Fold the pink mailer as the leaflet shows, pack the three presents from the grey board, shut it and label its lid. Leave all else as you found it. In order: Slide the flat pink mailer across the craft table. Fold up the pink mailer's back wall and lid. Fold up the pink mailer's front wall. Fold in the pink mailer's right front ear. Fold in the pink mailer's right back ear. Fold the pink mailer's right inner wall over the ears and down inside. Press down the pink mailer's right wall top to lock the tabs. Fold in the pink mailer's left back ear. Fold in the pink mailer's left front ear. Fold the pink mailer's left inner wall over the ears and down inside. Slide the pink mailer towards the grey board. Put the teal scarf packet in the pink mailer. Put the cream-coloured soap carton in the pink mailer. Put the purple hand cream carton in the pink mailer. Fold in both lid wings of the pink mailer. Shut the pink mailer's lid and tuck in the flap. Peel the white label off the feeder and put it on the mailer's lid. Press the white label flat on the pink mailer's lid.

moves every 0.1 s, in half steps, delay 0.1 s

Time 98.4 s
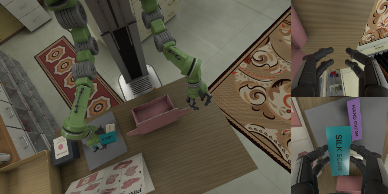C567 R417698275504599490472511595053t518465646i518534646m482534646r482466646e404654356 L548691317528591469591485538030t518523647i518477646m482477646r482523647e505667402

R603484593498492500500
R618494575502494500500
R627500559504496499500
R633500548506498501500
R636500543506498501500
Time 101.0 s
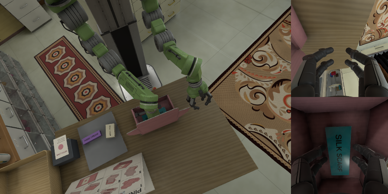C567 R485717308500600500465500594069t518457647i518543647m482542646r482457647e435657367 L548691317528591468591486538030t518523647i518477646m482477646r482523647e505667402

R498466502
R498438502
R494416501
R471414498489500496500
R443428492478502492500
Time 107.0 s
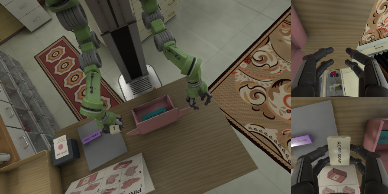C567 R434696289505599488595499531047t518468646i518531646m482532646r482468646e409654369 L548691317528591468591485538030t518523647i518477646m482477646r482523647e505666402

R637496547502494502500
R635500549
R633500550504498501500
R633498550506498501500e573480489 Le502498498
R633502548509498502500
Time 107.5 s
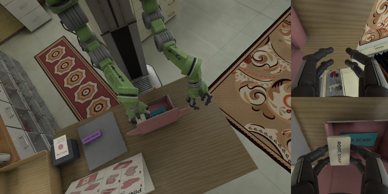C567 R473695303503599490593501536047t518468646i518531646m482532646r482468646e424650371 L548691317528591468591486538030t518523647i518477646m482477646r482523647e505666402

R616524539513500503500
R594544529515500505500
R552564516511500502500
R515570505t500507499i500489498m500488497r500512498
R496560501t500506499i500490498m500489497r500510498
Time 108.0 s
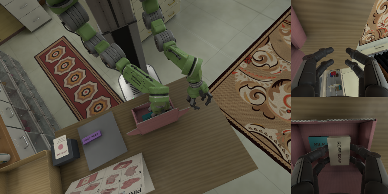C567 R497706311499600500593501536047t518468646i518531646m482532646r482468646e442644366 L549691317528591468591486538030t518523647i518477646m482477646r482523647e505666402

R492540500t500504500i500493499m500492499r500507499
R494520501t500502500i500498500m500498500r500503500
R496508501t500500499i500501500m500501500r500499500
Rt500499500i500501500m500501500
Rt500498500i500502500m500502500r500498500
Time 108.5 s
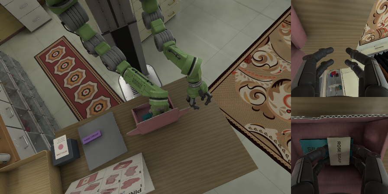C567 R496713311500600500593500537049t518467646i518532646m482533646r482467647e442650366 L548691317528591468591486538030t518523647i518477646m482477646r482523647e505666402

Rt500498500i500502500m500502500r500498500
Rt500498500i500503500m500503500r500498500
Rm500503500r500498500
Rt500499500i500502500r500498500
Rt500499500
Rt500497500i500503500m500503500r500497500
Rt500496500i500504500m500504500r500496500
Rm500503500
hold
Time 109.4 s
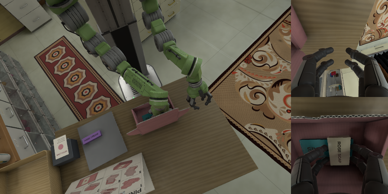C567 R496713310500600500593500537060t518462646i518538646m482538646r482462646e442650366 L548691317528591468591486538030t518523647i518477646m482477646r482523647e505666402

hold
R498494502
R498484502
R498454502
R492426500498500498500
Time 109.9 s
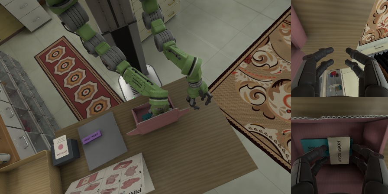C567 R496711311500600500593500537064t518460646i518540646m482540646r482460646e442649366 L548691317528591468591486538030t518523647i518477646m482477646r482523647e505666402

R464420495487500495500
R432434490478502490500t500502500i500498500m500498500r500502500
R400460482482516492500t500504500i500494500m500494500r500506500
R377480471492534493500t500502500i500498500m500498500r500502500
R365494461500554492500t500502500i500497500m500497500r500503500
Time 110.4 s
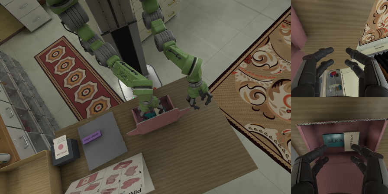C567 R482695307506599487595499530058t518462646i518537646m482537646r482463646e431649372 L548691317528591468591486538030t518523647i518477646m482477646r482523647e505666402

R362500455504568491500t500506499i500492499m500492499r500508499
R360500456504572491500t500501500i500499500m500498500r500502500
R360498458502570491500t500504500i500493500m500493500r500507500
R359496460502568491500t500500501i500502501m500502501r500498501
R361496462502564491500
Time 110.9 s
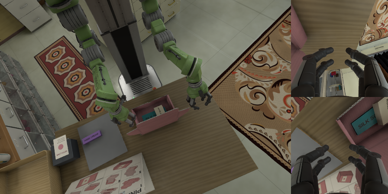C567 R450695296507599486597490477051t518466646i518533646m482532646r482468646e413650374 L548691317528591468591486538030t518523647i518477646m482477646r482523647e505666402

R361500460502562491500r500497500
R362508457502558491500
R364512457503558493500
R367516459503556493500
R380516464501548494500
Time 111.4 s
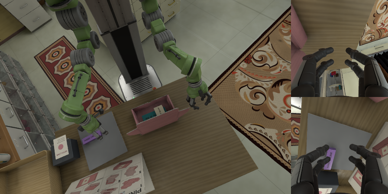C567 R414696285507599485569484429052t518466647i518534647m482534647r482466646e400649370 L548691317528591468591486538030t518523647i518477646m482477646r482523647e505666402

R402514472499538496500
R444508485500522498500
R481502496
hold
R505496503498500502500
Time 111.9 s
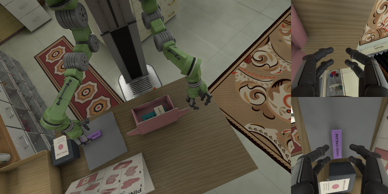C567 R393700278507598484545483413052t518466647i518534647m482534647r482466646e393649365 L548691317528591468591485538030t518523647i518477646m482477646r482523647e505666402

hold
hold
R498518500511500506500
R498536498522500510500t500501500i500499500m500499500r500501500e505502448 Le502498498
R497548496524500509500
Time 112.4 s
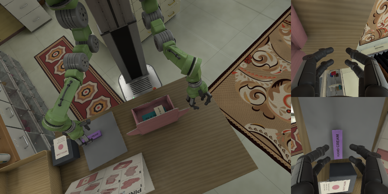C567 R393702279504599489546489412052t518466647i518534647m482534647r482466646e393648364 L548691317528591468591486538030t518523647i518477646m482477646r482523647e505666402

R497552496518500506500t500502500i500497500m500498500r500503500
R500550500t500504499i500495499m500495499r500505499
R501544504502500502500t500502500i500498500m500497500r500502500
R499526506t500502500i500497500m500497500r500502500
R501512504t500505499i500493499m500493499r500507499
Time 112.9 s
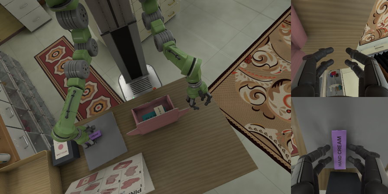C567 R392714278500600501546501411045t518470646i518530646m482530646r482470646e394651355 L548691316528591468591485538030t518523647i518477646m482477646r482523647e505666402

Rt500501500i500499500m500498500r500501500
Rt500505499i500494499m500493499r500506499
R500498502t500499501i500502501m500503501r500498501
Rt500501500i500499500m500499500r500501500
Rt500504500i500494499m500494499r500506499
Rt500508498i500489497m500488497r500511497
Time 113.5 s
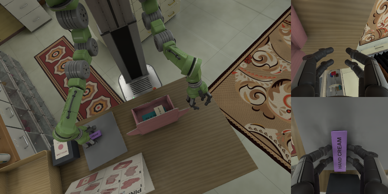C567 R392716278500600500546500411038t518473646i518527646m482526647r482473646e394652355 L548691317528591468591486538030t518523647i518477646m482477646r482523647e505666402

Rt500501500i500499500m500499500r500500501
Rt500501500i500500501m500499500r500501500
Rt500504499i500495499m500494499r500506499
Rt500508498i500489497m500488497r500513497
Rt500508498i500488496m500487496r500513496
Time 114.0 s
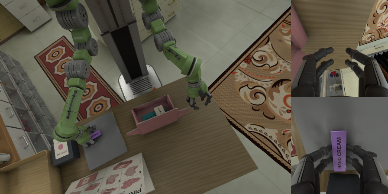C567 R392716278500600500546500411031t518476646i518523646m482523646r482476646e394652355 L548691317528591468591486538030t518523647i518477646m482477646r482523647e505666402

hold
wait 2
R501484504498500500500
R501462504
R501442504496500499500
R501432504493500495500
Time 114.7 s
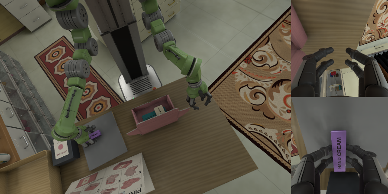C567 R392713278500600499546500411029t518477646i518522646m482522646r482477646e394651356 L548691317528591468591486538030t518523647i518477646m482477646r482523647e505666402

R499444504493500495500
R498468502
hold
hold
hold
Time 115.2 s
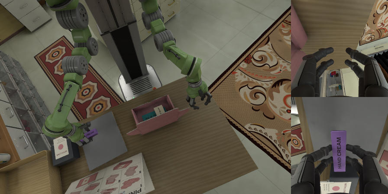C567 R392702278502600495546495411029t518477646i518522646m482522646r482477646e394647358 L548691317528591468591486538030t518523647i518477646m482477646r482523647e505666402

R527494513498478500500e512518508 Le502498498
R554488521495454503500
R576484529493436504500
R587480533493426504500
R591484534495422503500
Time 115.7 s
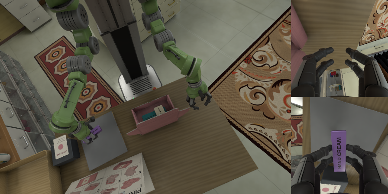C567 R401700281502600493568493427029t518477646i518522646m482522646r482477646e397650362 L548691317528591468591485538030t518523647i518477646m482477646r482523647e505666402

R587484533495422503500
R582482530493422504500
R580482530493424506500
R593484534493428506500
R610490538495436505500
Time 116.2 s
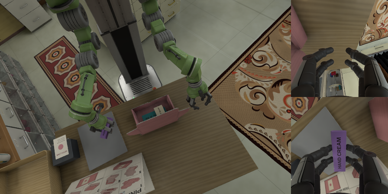C567 R424696289504599488599494490029t518477646i518522646m482522646r482477646e405654369 L548691317528591468591486538030t518523647i518477646m482477646r482523647e505666402

R625494539499452504500
R631498540503466505500
R635500537505476505500
R632502536507482505500
R623516533513488503500
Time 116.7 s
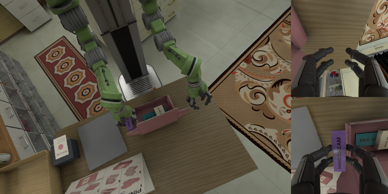C567 R456695298503599490595500531029t518477646i518522646m482522646r482477646e418652370 L548691317528591468591486538030t518523647i518477646m482477646r482523647e505666402

R607532531515496505500
R568554521511500504500
R526568509506500501500
R501566504
R494548501t500505499i500492498m500491498r500509498
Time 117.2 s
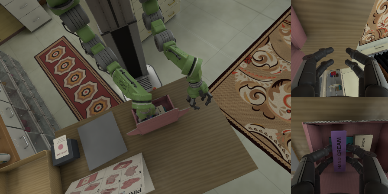C567 R479706305499600500593501536029t518477646i518522646m482522646r482477646e432650366 L549691317528591468591486538030t518523647i518477646m482477646r482523647e505666402

R496530501t500502499i500497499m500497499r500503499
R496516501t500499500i500501500m500501500r500499500
R498506500t500499500i500501500m500501500r500499500
Rt500498500i500502500m500502500r500498500
Rt500498500i500502500m500502500r500498500
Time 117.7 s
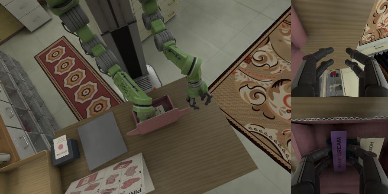C567 R479714304500600500593500536032t518476646i518524646m482524646r482475646e432654366 L548691317528591468591486538030t518523647i518477646m482477646r482523647e505666402

Rt500495500i500506500m500506500r500495500
Rm500506500r500495500
Rt500496500
Ri500504500
hold
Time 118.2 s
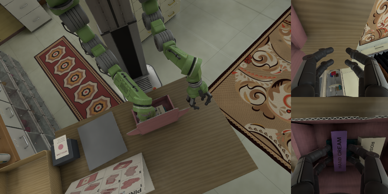C567 R479714304500600500593500536042t518471646i518528646m482529646r482471646e431654366 L548691317528591468591486538030t518523647i518477646m482477646r482523647e505666402

hold
R498494502i500501501m500501500
R498476502i500501501
R496454503498500500500
R486432501493500497500
R471424498491500496500
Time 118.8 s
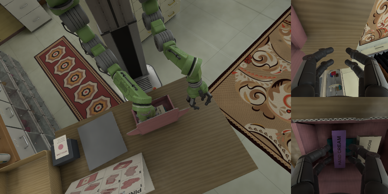C567 R479709304500600500593500536046t518469646i518531647m482531646r482470646e431652366 L548691317528591468591486538030t518523647i518477646m482477646r482523647e505666402

R454436493484500493500
R443458493482500494500
R458480496487500495500
hold
hold
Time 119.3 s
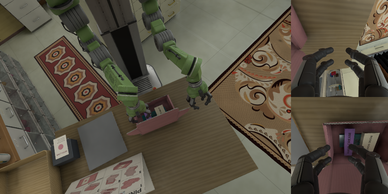C567 R469696303506599487593499536046t518469646i518531647m482531646r482470646e423652372 L548691317528591468591486538030t518523647i518477646m482477646r482523647e505666402

hold
hold
hold
R496498503
hold
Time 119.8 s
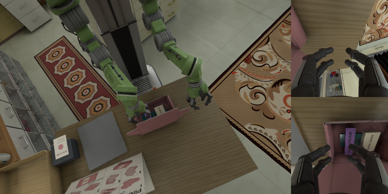C567 R469696302505599487593500536046t518469646i518531647m482531646r482470646e423653372 L549691317528591468591486538030t518523647i518477646m482477646r482523647e505666402

R496500503
hold
hold
hold
R471480490493486495500t500501500i500497499m500498500r500502500 L500494502499516506500
R442460475486470491500t500506499i500489498m500491498r500509498 L500488502499534515500
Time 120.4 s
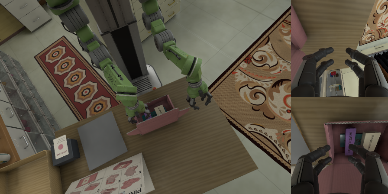C567 R469696302505599487593500536046t518469646i518531647m482531646r482470646e423653373 L548691317528591468591486538030t518523647i518477646m482477646r482523647e505666402

R421442464481456486500t500504500i500495500m500496500r500504500 L503482504497548523500
R414436459478446482500t500502500i500496500m500496500r500503500 L503480504491556526500
R415434457478436482500t500510498i500487497m500486497r500514497 L505478503484564530500
R426436460481432486500t500503501i500498501m500497501r500503501 L505478503478568531500
R453440469485430489500t500504500i500493499m500494499r500506499 L507480503473570528500
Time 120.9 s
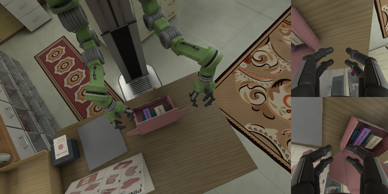C567 R451682293526594477571497571033t518475646i518523646m482524646r482476645e410655373 L548687317494591458600505496030t518523647i518477646m482477646r482523647e515661403

R479450478492428493500t500508498i500489497m500489497r500511497 L504484499468568523500
R507458476495426497500t500499501i500503501m500503501r500496501 L492488491465568520500
R528464466498424498500m500506502r500494502 L476492485466572513500
R544470456500426500500t500494502 L460494476465572509500
R552472454500432500500t500499500i500503501m500503501r500497501 L448494468467568507500t500498500i500502500m500502500r500498500
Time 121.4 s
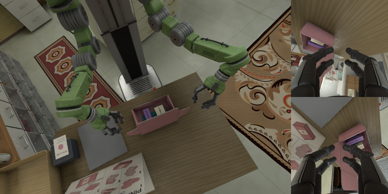C567 R448670285542591495512500599023t518479646i518518646m482518646r482481645e407644358 L546683315449573455575513435030t518523647i518477646m482477646r482523647e529655400

R548482467500448500500 L442498465475552505500t500496499i500504499m500504499r500495499
R544496485498464500500t500503500i500498500m500498500r500502500 L442502467484536503500t500498500i500501500m500501500r500499500
R533520501498482500500t500503499i500495499m500496499r500504499e525524474 L448514478492520500500t500498499i500502499m500503499r500497499e497486474
R524538509498494500500t500501500i500498500m500499500r500501500 L456522487496508499500t500494499i500508498m500509498r500492498
R517548513t500502499i500497499m500498499r500502499 L466528493t500497500i500503500m500503500r500497500
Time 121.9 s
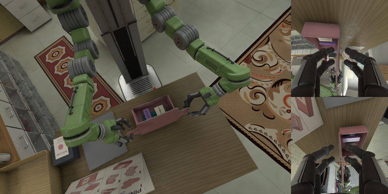C567 R459668278540591513470499595025t518480646i518520647m482520646r482479646e414632342 L532684306429563468541500409026t518521646i518479646m482479646r482520646e531648389

R514540509498500498500t500507498i500489496m500489497r500511497 L474524493500500500500t500496499i500506499m500506499r500494499
R508528507t500503500i500496500m500497500r500503500 L483516497t500501501i500498502m500498502r500502502
R503510504500500500500t500502501m500497501r500502501 Lt501500500i500499500m500500501r500500501
R499500504t500500501i500499500m500499500r500501500 Lt500491497i500511496m500512496r500488496
Rt500510496i500486494m500486494r500514494 L499498504t500500501i500500501m500501500r500499500
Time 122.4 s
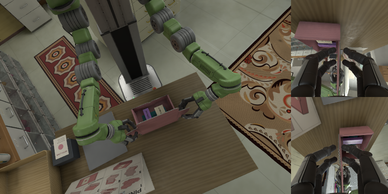C567 R463677279540591513469500595014t518484646i518514646m482515646r482485645e416641343 L527690304429563469540500408018t518517646i518483646m482484646r482516646e528652388

Rt500501500i500499500m500499500r500501500 Lt500498499i500504499m500505498r500495498
Rt500505498i500493498m500493498r500506498 Lt500494498i500510497m500510496r500490496
Rt500508497i500489495m500488495r500512495 Lt500498501i500501502m500499502r500501502
Rt500515493i500479489m500478489r500521489 Lt500497499i500505499m500504499r500496499
Rt500512495i500483492m500482491r500518492 Lt500494497i500510495m500511495r500488494
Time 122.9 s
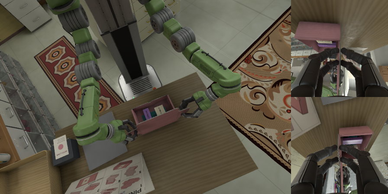C567 R463677279540591513469500595000t518490644i518506643m482508644r482492643e416641343 L527690304429563469540500409001t518510644i518492644m482492644r482508644e528652389

Rt500513494i500483491m500481490r500519491 L498498502t500489495i500516492m500516492r500483492
Rt500516492i500478487m500476486r500524487 Lt500485494i500520490m500521489r500478489
Rt500517491i500476485m500475485r500525485 Lt500483492i500524486m500526485r500473485
Rt500518490i500475484m500474484r500526484 Lt500481490i500527484m500529483r500471483
R499498504500502500500 L499498504500498500500i500527483m500529482r500471482
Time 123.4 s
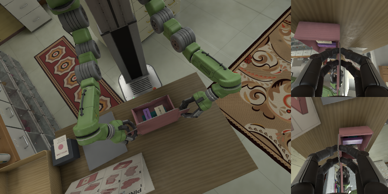C567 R463677279540591513469500595000t518492644i518505643m482506643r482493643e416641343 L527690304429563469540500409000t518507644i518494644m482493644r482506644e528652388

R496498509500516500500 L496498509500484500500t500481489
R495498515500532500500 L493500516500468500500m500529481r500471481
R494498522500548500500 L487500523500452500500
R495498526500556500500 L483500526500442500500
R499500525500560500500 L480500523500438500500
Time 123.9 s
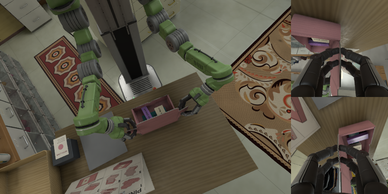C567 R462677282542591502495500600000t518491644i518504643m482507643r482494643e415646348 L526690306440563451563500422000t518507644i518495644m482493644r482506644e522662398

R502500520500562500500 L479500519500438502500
R506500517500562500500 L478502513500438502500
R508500519500562498500 L475502509500438500500
R510500518500562498500 L473502508500438500500
R512500518500562500500 L473502506500438502500
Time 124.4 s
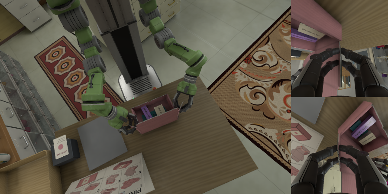C567 R463677286537591479549500587000t518491644i518504643m482507643r482494643e415655361 L522690310475564427594499467000t518507644i518495643m482493644r482506644e505678417

R513500516500560500500 L474502503500438502500
R515500513500562500500 L473502499500438500500
R517500513500562500500 L473502498500438500500
R519500510500562498500 L474502493500438500500
R519500510500558498500 L476502493498440500500
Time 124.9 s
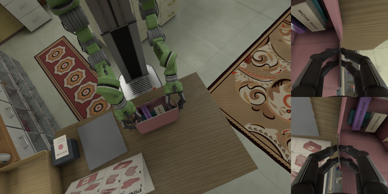C567 R466677289520591463588501548000t518491644i518504643m482506643r482494643e419658370 L517690310517564425598500521000t518507644i518495643m482493644r482506644e493683425

R517502511498552498500 L476502493496444499500
R506508521484534493500 L480508504483462495500
R495514534471514488500 L485514515469484490500
R487520546462502485500 L487520523462498485500
R485524546460498486500 L488522523460500484500
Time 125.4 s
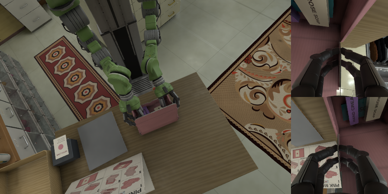C567 R467678293512583446598497518000t518492644i518504643m482506643r482494643e420663378 L514691311544551426585503552000t518507644i518495644m482493644r482506644e487685427

R486528540460498486500 L492524520460502484500
R487530533461496488500 L493526516460506484500
R487530527463492491500 L497524513466510483500
R488524523471488496500 L497520513474512485500
R493516514481490498500 L498514509484508491500
